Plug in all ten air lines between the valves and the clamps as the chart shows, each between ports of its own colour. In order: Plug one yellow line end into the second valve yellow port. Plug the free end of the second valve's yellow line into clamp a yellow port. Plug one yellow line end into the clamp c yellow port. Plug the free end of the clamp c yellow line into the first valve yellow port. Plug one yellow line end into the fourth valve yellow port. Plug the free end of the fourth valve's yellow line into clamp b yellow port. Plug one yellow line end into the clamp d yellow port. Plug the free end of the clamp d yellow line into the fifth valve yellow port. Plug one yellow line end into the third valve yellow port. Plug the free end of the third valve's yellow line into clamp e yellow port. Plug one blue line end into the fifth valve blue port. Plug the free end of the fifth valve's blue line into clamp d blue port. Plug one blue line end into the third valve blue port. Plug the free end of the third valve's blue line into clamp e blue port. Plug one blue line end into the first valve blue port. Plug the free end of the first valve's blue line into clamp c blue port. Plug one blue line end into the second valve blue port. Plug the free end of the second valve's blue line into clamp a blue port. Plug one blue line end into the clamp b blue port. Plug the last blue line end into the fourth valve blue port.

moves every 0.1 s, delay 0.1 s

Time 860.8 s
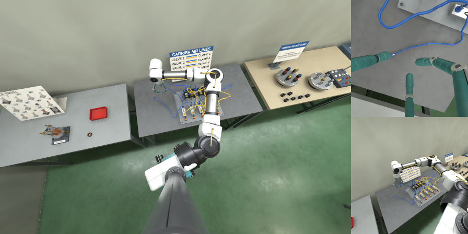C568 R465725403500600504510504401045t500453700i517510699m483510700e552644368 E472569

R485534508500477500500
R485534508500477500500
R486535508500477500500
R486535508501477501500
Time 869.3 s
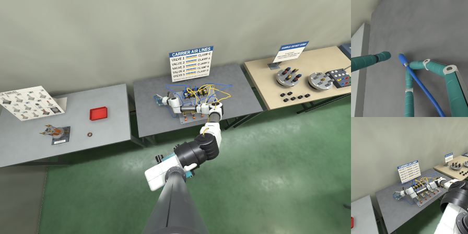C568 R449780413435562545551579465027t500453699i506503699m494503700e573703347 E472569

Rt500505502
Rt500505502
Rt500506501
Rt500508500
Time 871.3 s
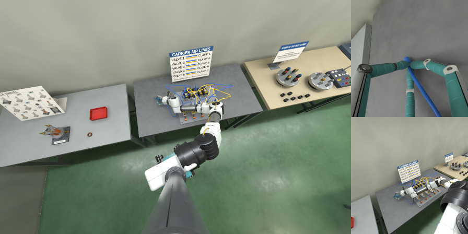C568 R449778413435562545551579465004t500491700i507504700m494505699e574702347 E472569

hold
hold
Rt500504498i497500499m503500499
R500497498t500509497i491496497m509497497
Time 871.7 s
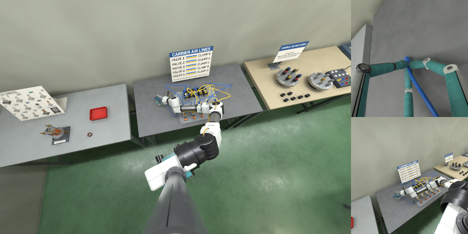C568 R449778413435562545551579465004t500489700i507503699m493502699e574701347 E472569

R500492498t500513495i485493494m515493494
R500486498t500514495i483491493m516491493
R500481499499500500500
R500481499
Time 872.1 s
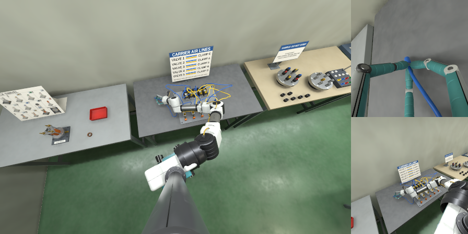C568 R449775413435562545551579465004t500491699i507504699m493503699e575700348 E472569

R500486498
R500493498
hold
hold
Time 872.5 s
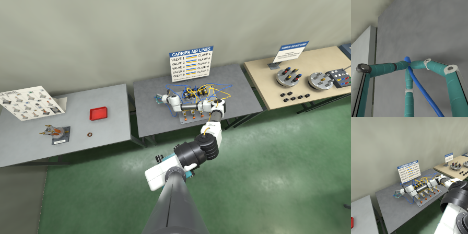C568 R449771413435562544551578464004t500491699i507504699m493503699e576697349 E472569

hold
R501489498500503499500
R503478497498506497500
R506463496497510496500
R508453494495513494500
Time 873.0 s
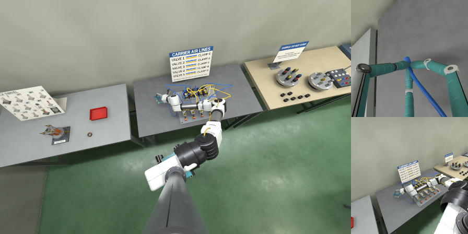C568 R450767413438563546550577461004t500491699i507504699m493503699e576695350 E472569

R510444493493516493500
R511437492492517492500t500514495i483490492m517490492
R512435492491518492500t500516494i480488491m519489491
R512434492491519492500t500517493i478487490m522488490
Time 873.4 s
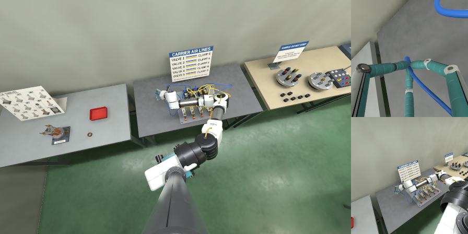C568 R455746411454572551547569445003t500491699i507504699m493504699e577682356 E472569

R514434491491519493500t500518493i477486489m523487489
R515434489490519493500
R520437485490519494500
R525442479489519494500
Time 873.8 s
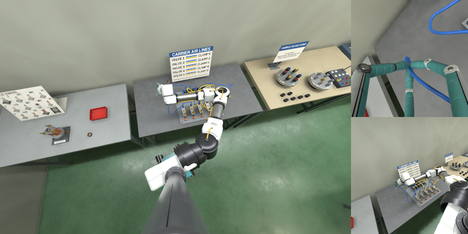C568 R462725408471581551537559428003t500491699i507504699m494504699e573672360 E472569

R531450472490518495500e504470504
R537458467490517496500
R541465463490517497500
R545469463490516497500
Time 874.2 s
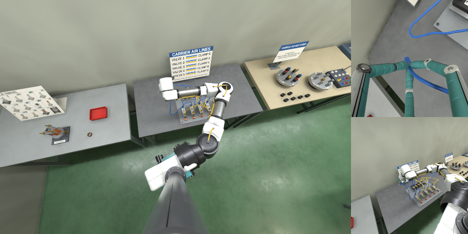C568 R473711400483587547525550417003t500491699i507504699m494504699e574664361 E472569

R548474465490516497500m522487489
R552477470490516498500
R557482476490516499500
R560485481491516499500
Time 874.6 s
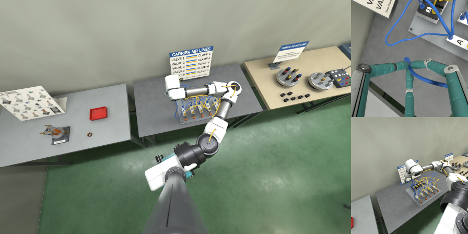C568 R494703387494592538507538408003t500491699i507504699m494504699e587657356 E472569

R562488485491515499500
R562490488491515500500
R563491491490515500500t500512496i483490493m516491493
R564492493490515501500
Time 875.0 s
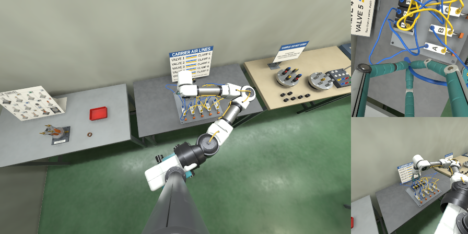C568 R516700383500596529490528405003t500491699i507504700m494504699e602653344 E472569

R564493499491515501500
R564495505491515502500
R562497515491515502500
R560498523491516502500
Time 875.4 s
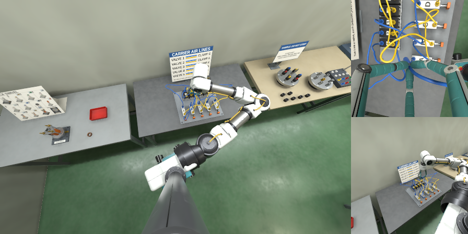C568 R538698384502598517472517405004t500491699i507505700m494504699e614650329 E472569

R557500531492516502500
R555502536492515503500
R552504540492515503500
R547507544492516504500t500514495i482489492m517490492
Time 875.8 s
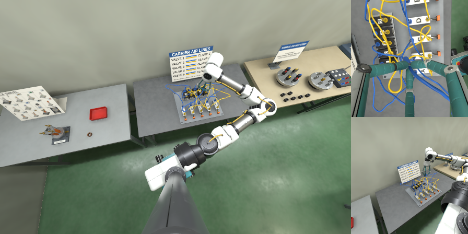C568 R557699395500600507455506411004t500491699i507504700m494504699e617650325 E472569

R536511550493516504500t500515494i480488491m519489491
R526515555493516505500t500517493i478487489m521487489
R514518557494515504500t500518493i477486489m522487489e473507537
R506518555495514504500e469506539
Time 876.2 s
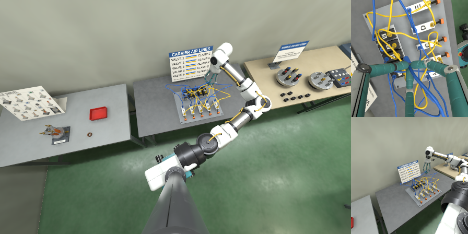C568 R567703411495600498441495420003t500492699i507505700m494504699e613651330 E472569

R500516546497511503500
R499512535498509503500
R499506519
R499501508t500515495i480488491m519489491
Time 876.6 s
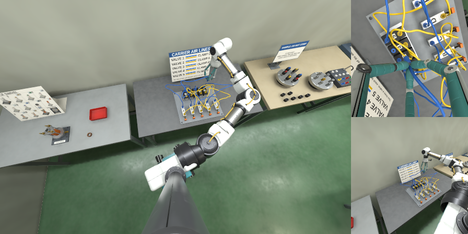C568 R568710426489599493430488429003t500492699i507505700m494504699e602653343 E472569

Rt500512496i483490493m516490493
hold
hold
Ri483490492
